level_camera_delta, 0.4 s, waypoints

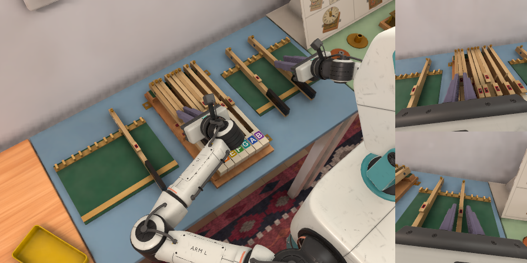R 296 956 876, -47 58 66, 82 0 57, 30. L -42 925 639, -47 58 67, 82 -1 58, 13. Base. Camera 1870, 0 85 53, 100 0 0

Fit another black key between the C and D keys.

R500500500500500500470 L500503500500500500515 B500500500
